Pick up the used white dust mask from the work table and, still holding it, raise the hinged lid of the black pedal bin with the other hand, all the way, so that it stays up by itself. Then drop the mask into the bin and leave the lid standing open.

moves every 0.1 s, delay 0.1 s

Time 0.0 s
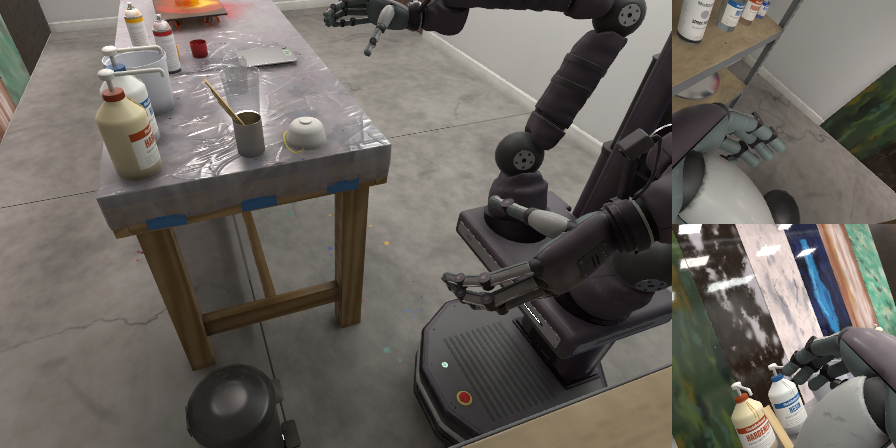C541 R506580506425536444434461564114t515476637i521609641m504609641r487610636l472611618e654570505 L546596354434543562553468578114t515524637i521391641m504391641r487390636l472389618e687576361

hold
Rt500499500i500502499
Rt500493496i500509495m500505497r500502499l500501500
Rt500484491i500517489m500513492r500510495l499506497
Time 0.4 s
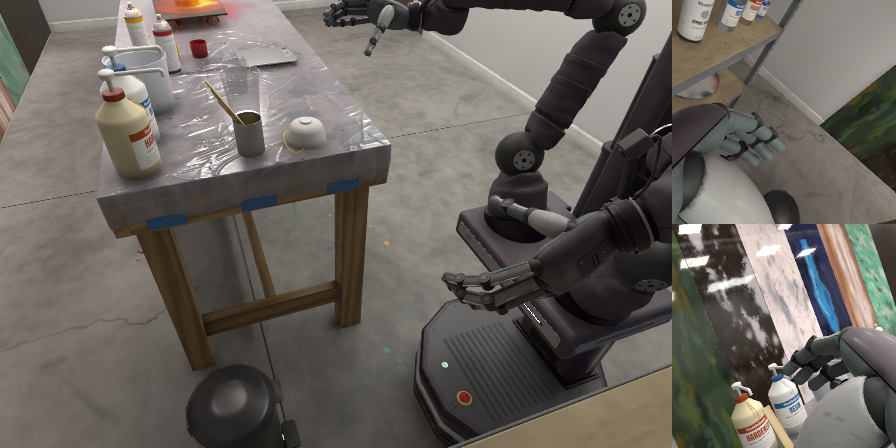C541 R506580506425536444434461564114t515473636i521613639m504611640r487611636l472611618e654570505 L546596354434543562553468578114t515524637i521391641m504391641r487390636l472389618e687576361

Rt500482488i500515489m500515489r500518489l498513491
Rt500485488i500515489m500516488r500519486l498516488
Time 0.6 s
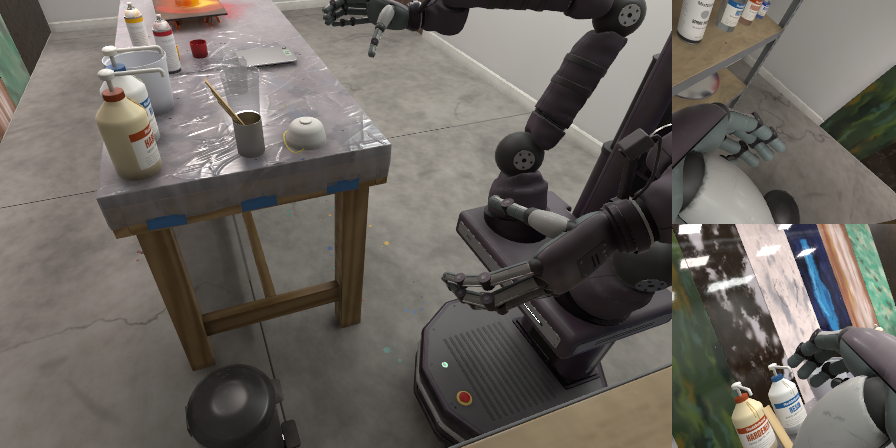C541 R506580506425536444434461564114t515460629i521625631m504621633r487621630l471618614e654570505 L546596354434543562553468578114t515524637i521391641m504391641r487390636l472389618e687576361

Rt500492492i500509493m500512491r500511490l498516486
Rr500507494l499509492
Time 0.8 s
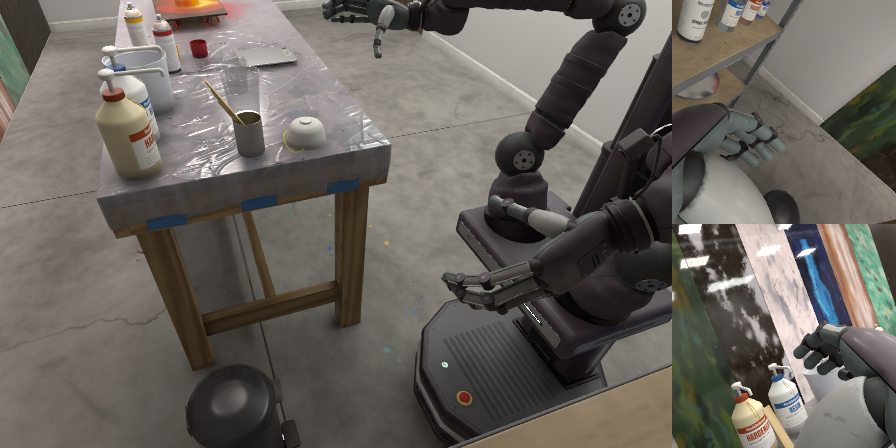C541 R506580506425536444434461564114t515453622i521632625m504631626r487631621l470629605e654570505 L546596354434543562553468578114t515524637i521391641m504391641r487390636l472389618e687576361

Rt500499498l499505495
Rt500500499i500498501m500499501r500499501l500499501
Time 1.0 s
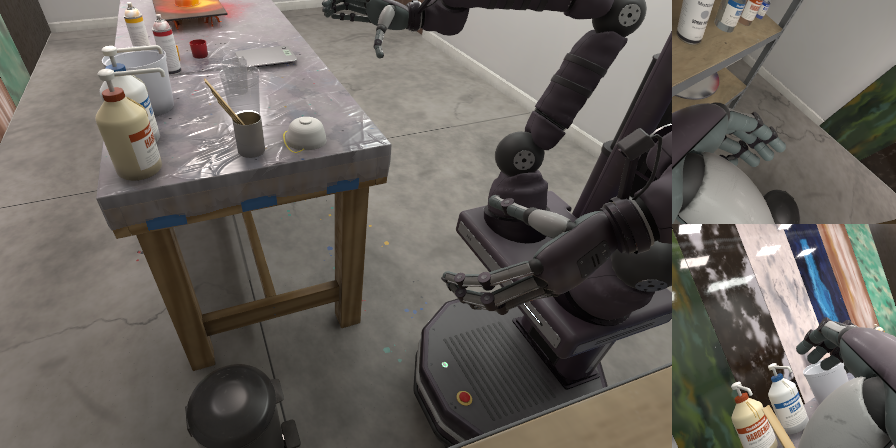C541 R506580506425536444434461564114t515452621i521634624m504633624r487634619l469633601e654570505 L546596354434543562553468578114t515524637i521391641m504391641r487390636l472389618e687576361

R500504501500501499500t500509508i500489509m500489509r500489508l501495505 L497503501
R499511503500502498500t500505505i500497501m500499500r500494505l501495505 L491508503498501501500
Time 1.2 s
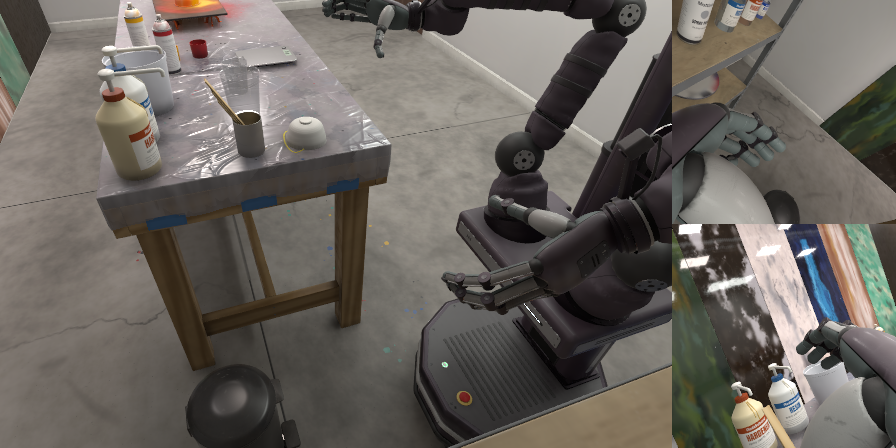C541 R507580506425536444434461564114t515455623i521630627m504630627r487630623l469631603e654570505 L546596354434543562553468578114t515524637i521391641m504391641r487390636l472389618e687576361

R498521506499504497500t500512508i500493502m500497499r500496503l501495504 L482517507497503502500
R497531510499507496500t500504503i500496503m500496503r500497503l501495504 L473526510495504503500
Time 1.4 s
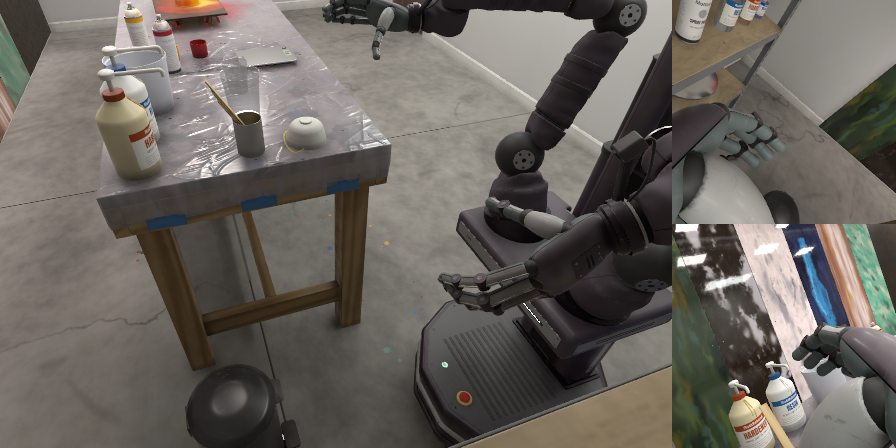C541 R506583507425537446434463566114t515460627i521627627m504629626r487626625l470627606e653570505 L543598355434543562555470578114t515524637i521391641m504391641r487390636l472389618e685575361

R496542514499509494500t500503502i500495503m500495503 L465534513494505503500
R496550517498511492500t500512506i499489504m500492503r500498502l500498502 L459540515493505504500
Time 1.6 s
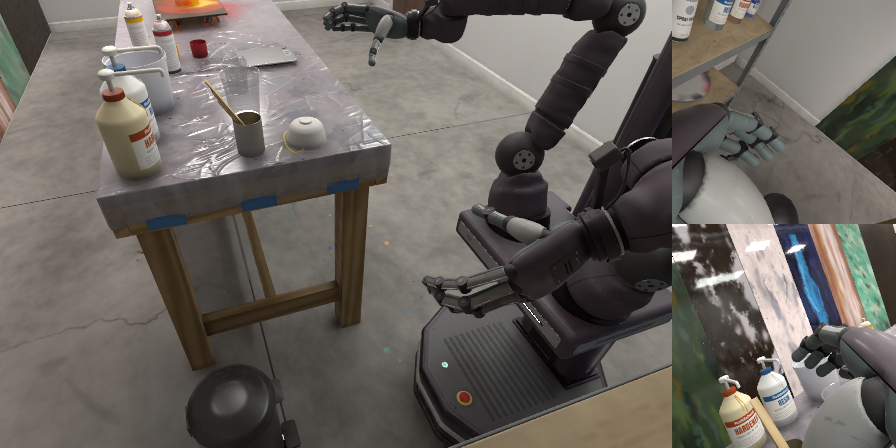C541 R506589509423538449437465569114t515463629i521623631m504624630r487624628l470624609e653569505 L538604357435544563557474578114t515524637i521391641m504391641r487390636l472389618e680573361

R495556520498513491500t500499500i500500502m500498503 L455544517492506504500
R494558522498514490500t500503502i500500501m500500501 L453546517492506505500
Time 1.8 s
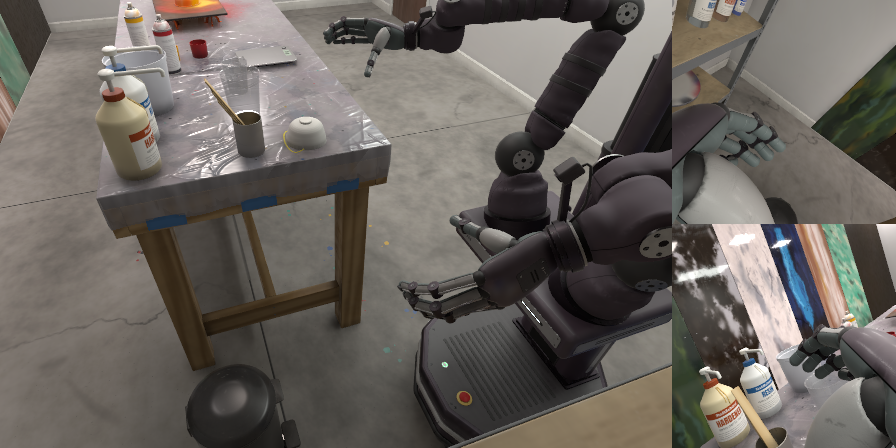C541 R505599512422542454440469574114t515469633i521618633m504621631r487623628l470624609e651568504 L531611360437545563561479577114t515524637i521391641m504391641r487390636l472389618e673570362

R493558523498515489500t500515506i500492503m500495502 L453547517492506505500
R492557524498515489500t500501501i500499501m500499501 L453547517492506505500
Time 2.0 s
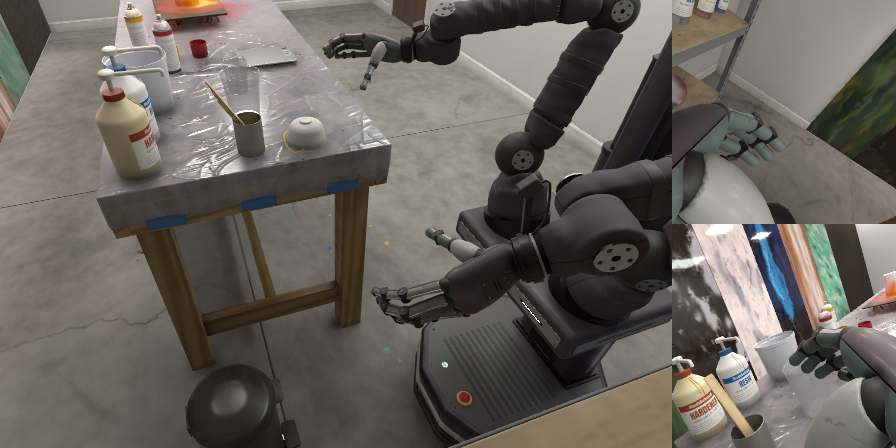C541 R504609516421546460445474579114t515472634i521617634m504620632r487623628l470623610e647567504 L523619363438546563564484575114t515524637i521391641m504391641r487390636l472389618e662567363

R491555526498515489500t500490495i500505499m500502501 L453547517492506505500
R491554527498515489500 L453546516492506505500
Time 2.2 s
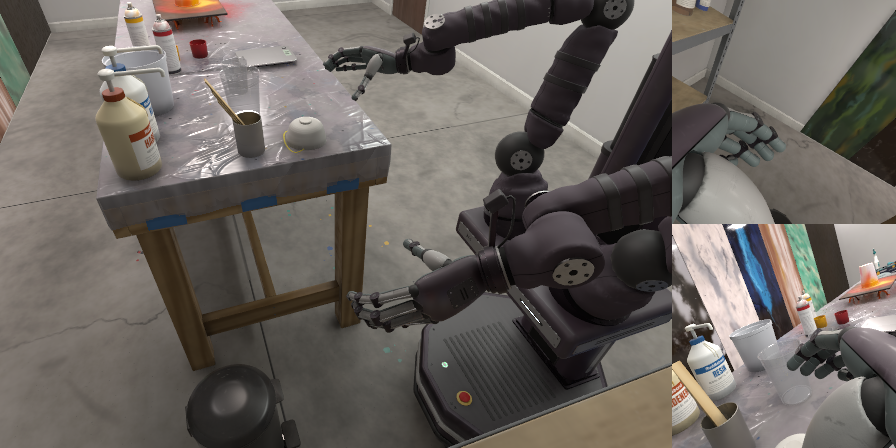C541 R502619521420550466451478584114t515469633i521619634m504621633r487623628l470623610e641565503 L515627367439548563568489573114t515524637i521391641m504391641r487390636l472389618e651565365

R491548527498515490500 L457542514492505505500e434502504
R492541525499513491500 L462537512493505504500
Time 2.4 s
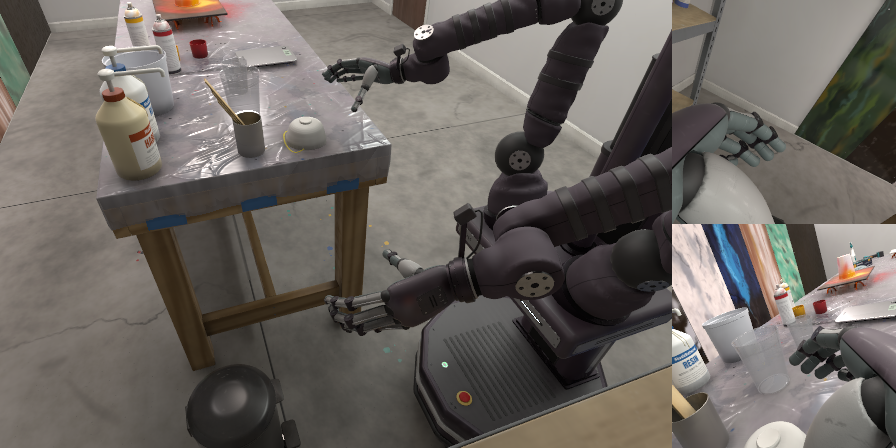C541 R500628526421555473457482588114t515463630i521622633m504622633r487623628l470623610e635563503 L507635369440549563570495571114t515524637i521391641m504391641r487390636l472389618e639565366

R494531520499511493500 L470529510495504504500
R496522515499508495500 L479522508496503503500
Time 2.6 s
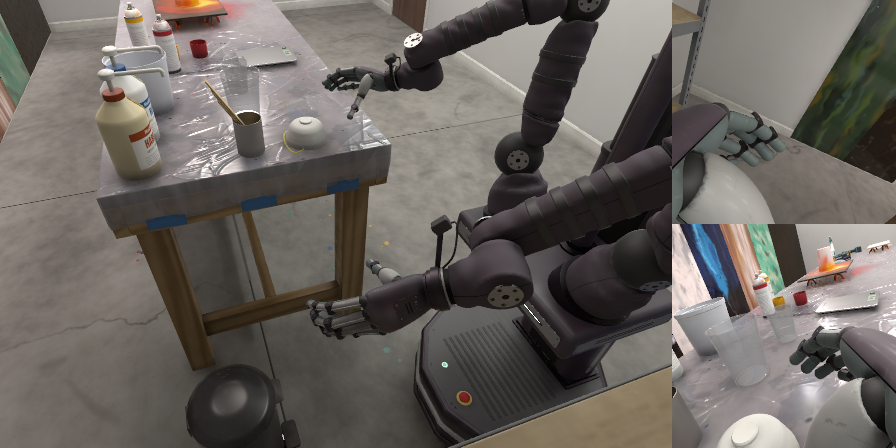C541 R499634530422558478462485591114t515462629i521622633m504622633r487623628l470623610e629562504 L501640371441550563572499569114t515524637i521391641m504391641r487390636l472389618e631566366

R498514509499505497500 L487513505
hold
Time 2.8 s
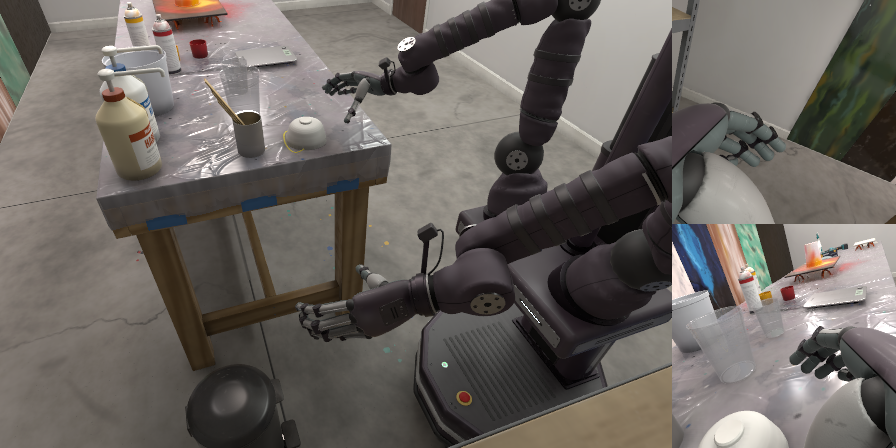C541 R498637532422560480466486593114t515462629i521622633m504622633r487623628l470623610e626561504 L498643372441550563573501568114t515524637i521391641m504391641r487390636l472389618e626567366

R500502502500501499500
hold
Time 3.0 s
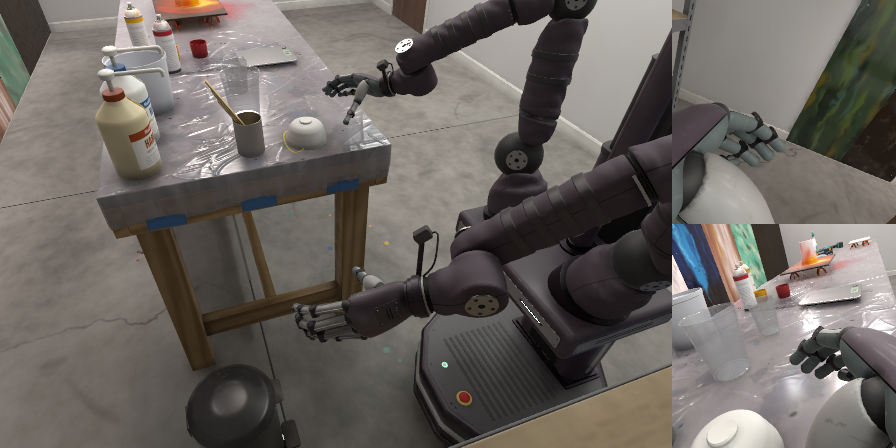C541 R498638533423560481466486593114t515462629i521622633m504622633r487623628l470623610e625561505 L497644373441550563573501568114t515524637i521391641m504391641r487390636l472389618e625567366

R501499500
hold
